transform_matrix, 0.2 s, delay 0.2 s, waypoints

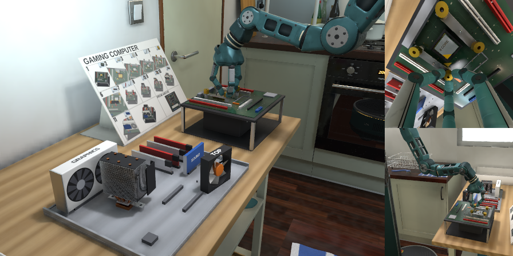R 462 -305 142, -1 1 -100, -93 38 1, 14, tips 0 -17 152, 13 7 152, -12 7 152. Base. Camera 583 758 488, -1 -91 -41, -100 1 0
matrix: -0.376 -0.926 -0.008 0.462 -0.926 0.376 0.011 -0.305 -0.008 0.011 -1.000 0.142; gripper: 0.014; thumb: 0.000 -0.017 0.152; index: 0.013 0.007 0.152; middle: -0.012 0.007 0.152
base: 0.000 0.000 0.000

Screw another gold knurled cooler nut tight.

matrix: 0.104 -0.995 -0.006 0.464 -0.995 -0.104 0.000 -0.306 0.000 0.006 -1.000 0.144; gripper: 0.028; thumb: 0.000 -0.024 0.152; index: 0.021 0.012 0.152; middle: -0.019 0.011 0.152
base: -0.001 0.000 0.000
